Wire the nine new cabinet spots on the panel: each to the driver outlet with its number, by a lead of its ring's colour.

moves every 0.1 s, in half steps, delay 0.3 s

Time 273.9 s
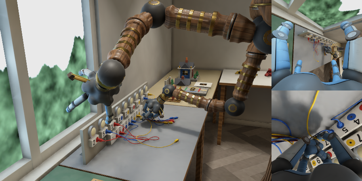C517 R509677663440577523429436528000t500518652i513500677m500476610r487500677e637631588 L458579487466551579453418533195t500610679i610500679m500390679r390500679e520501519

hold
hold
hold
R494496502500500502500
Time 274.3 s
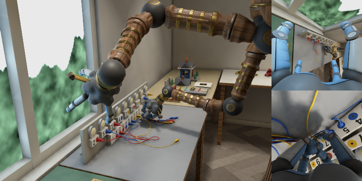C517 R507678664440577524429436528000t500518652i513500677m500476610r487500677e635630588 L458578487466551579453418533195t500610679i610500679m500390679r390500679e520501519

R486494504500502504500
R482496507
R480498509
R482498509502500500500
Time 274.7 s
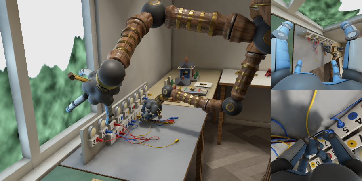C517 R506678664440576524429435528000t500518652i513500677m500476610r487500677e635630588 L458578487466551579453418533195t500610679i610500679m500390679r390500679e520501519

R484498507
R488500508e468486495
R490498506
R490498504
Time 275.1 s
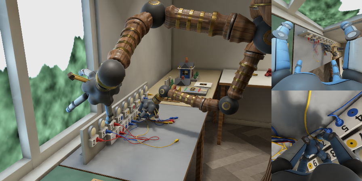C517 R501677666440576525430435528000t500518652i513500677m500476610r487500677e629628587 L458579487466551579453418533195t500610679i610500679m500390679r390500679e520501519

R490500506
hold
hold
hold
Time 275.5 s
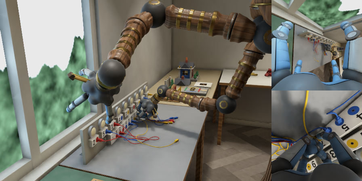C517 R499677667440576525430435528000t500518652i513498677m500476610r487497677e625627586 L458578487466551579453418533195t500610679i610500679m500390679r390500679e520501519

Ri509500501r491500501
hold
Rt500504496i509500500r491500500
Rt500504497i509501500r491501500
Rt500504498i507502501r496501501
Rt500504496i508503502r499501501
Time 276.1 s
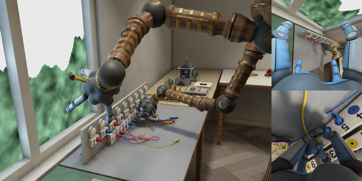C517 R498677667440576525430435528000t500518652i518497677m500476610r482497677e624626586 L458578487466551579453418533195t500610679i610500679m500390679r390500679e520501519

Rt500505493i506502503r501501501
Ri504501503r502501500
Rt500505494i499498503
Ri495496502r501500500
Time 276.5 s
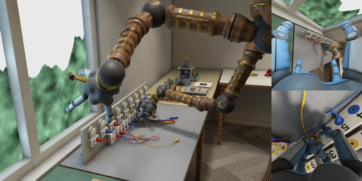C517 R498677667439576525430435528000t500517654i525499677m500477610r476498677e624626586 L458578487466551579453418533195t500610679i610500679m500390679r390500679e520501519

Ri493493500
R502500502i492493497
Rt500504496i495495495
Ri500501497
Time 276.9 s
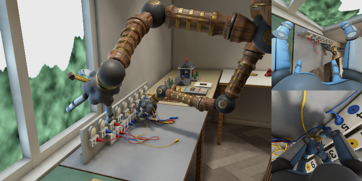C517 R498677667439576525430435528000t500519651i525500680m500476610r478498677e624626586 L458578487466551579453418533195t500610679i610500679m500390679r390500679e520501519

R506500498t500504497i504505501r500501501
R512504496498500500500t500504497i505506503
R518508495498498498500t500504498
R520508495t500504496i502502501r500501500
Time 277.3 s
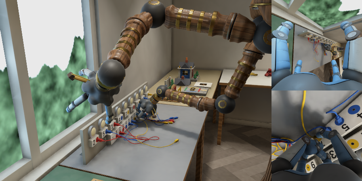C517 R498678667440576525430435528000t500518651i517493675m500476610r478498678e624626586 L458578487466551579453418533195t500610679i610500679m500390679r390500679e520501519

R514506496t500505493i501501501
R508502500r500501500
hold
hold
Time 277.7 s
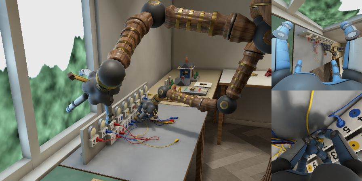C517 R501679666440576524429436528000t500517654i522499678m500477610r477499678e627627587 L458578487466551579453418533195t500610679i610500679m500390679r390500679e520501519

hold
R502498500i487500496r514500496
Rt500504496i482500490r517500491
Rt500504497i482500490r518500490
Rt500504497i482501488r517500488
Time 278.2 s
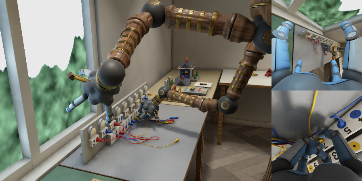C517 R501680666440577524429436528000t500519651i523500679m500476610r478500678e628628587 L458578487466551579453418533195t500610679i610500679m500390679r390500679e520501519

Rt500504498i483501488r517500488
Ri483502488r517500488
hold
Rt500505493
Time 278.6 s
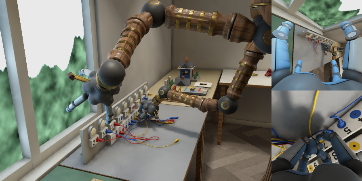C517 R501680666440577524429436528000t500518652i510499673m500476610r490500673e628628587 L458578487466551579453418533195t500610679i610500679m500390679r390500679e520501519

hold
Rt500505493
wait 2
R496498504
R488498506
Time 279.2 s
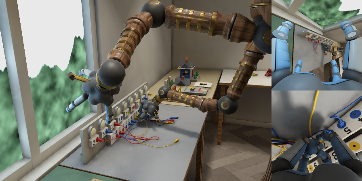C517 R501680666440577524429436528000t500519650i510500673m500476610r490500673e628628587 L458578487466551579453418533195t500610679i610500679m500390679r390500679e520501519

R482498509500500500500
R476498511t500504497
R474496511t500504498
R472492511t500504498
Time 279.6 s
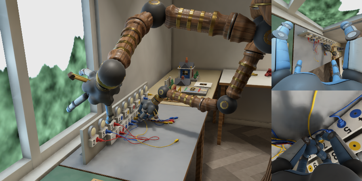C517 R500680666440577524429436528000t500518651i510497673m500476610r490497673e627627587 L458578487466551579453418533195t500610679i610500679m500390679r390500679e520501519

R472496511
R470500509t500505493
R472502509
R474504511
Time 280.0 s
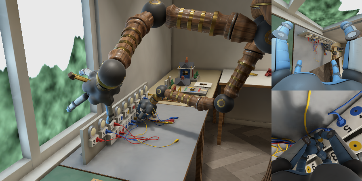C517 R498679667441577523428437529000t500517653i511488671m500476610r491489671e622625587 L458578487466551579453418533195t500610679i610500679m500390679r390500679e520501519

R476502513
R476500513
R474500511
R476500509
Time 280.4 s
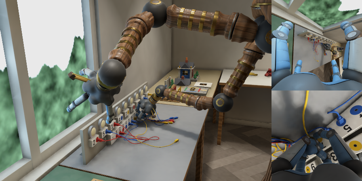C517 R497679668442578523428437529000t500519650i511485670m500476610r491486670e620624587 L459578487466551579453418533195t500610679i610500679m500390679r390500679e520502519

R486502504
R498504500
R506506496
R510504494
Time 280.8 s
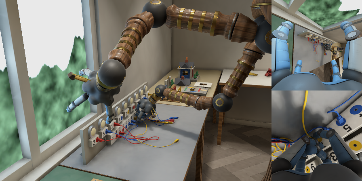C517 R497679668442578523428437529000t500518651i511484670m500476610r491485670e620624588 L458578487466551579453418533195t500610679i610500679m500390679r390500679e520502519

hold
R500498500t500505495i483506489r517504489
Rt500505494
Ri482504488
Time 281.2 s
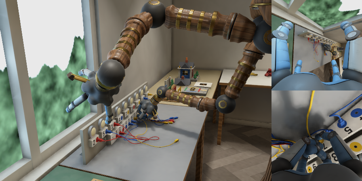C517 R499680667441577524428436528000t500518651i510496672m500476610r490496672e625626587 L458579487466551579453418533195t500610679i610500679m500390679r390500679e520501519

Rt500505495i504501499r495500500
Ri509500501r491500501
Rt500504496i509500500r491500500
R500498500t500504497i509500500r491501500
Ri510501502r488501503
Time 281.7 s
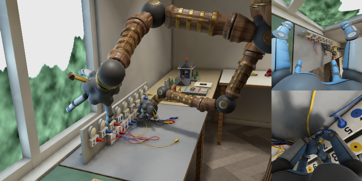C517 R500680667441577524428436528000t500519650i511496672m500476610r490496672e625627587 L458578487466551579453418533195t500610679i610500679m500390679r390500679e520501519

Rt500504497i514502504r485502506
Rt500504497i516502506r481502508
Rt500504498i515502507r482502507
Rt500504496i509501505r485501506
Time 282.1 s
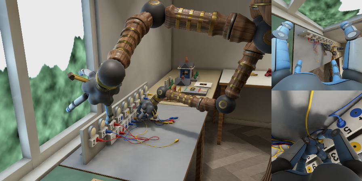C517 R499680666440577524429436528000t500518651i520496672m500476610r481497671e625627587 L458578487466551579453418533195t500610679i610500679m500390679r390500679e520501519

Rt500505493i504500504r490501505
Ri499499502r494501504
Ri496498501r498500503
Ri493498498r503501501
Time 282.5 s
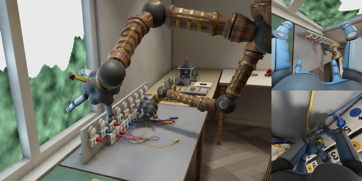C517 R500679666440577524429436528000t500517654i529498675m500476610r472498676e626627587 L458578487466551579453418533195t500610679i610500679m500390679r390500679e520501519

Ri491497496r506502499
R506494500i493498495r507502497
R518474495t500504496i499499496r505503495
R540458487500504500500t500504497i503502501r502502499e528512491
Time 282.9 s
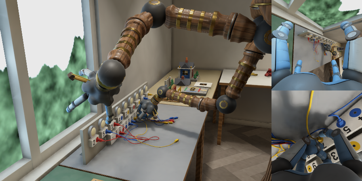C517 R499679666440577524429436528000t500519650i524497676m500476610r473496677e625627587 L458578487466551579453418533195t500610679i610500679m500390679r390500679e520501519

R565452484500516500500i504504505r499501503
R570460488500532500500t500504497i500504503r500500503
R560482500498546500500t500504497i499503503r499500503
R550500510498556500500i501501503
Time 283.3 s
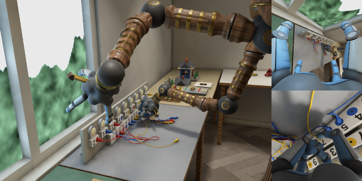C517 R502676666441577524429436529000t500518651i519495671m500476610r480499673e630628586 L458579487466551579453418533195t500610679i610500679m500390679r390500679e520501519

R548506512500560500500t500505494
R546504512500562498500t500505493
R546502512500562498500
R546502512500562498500
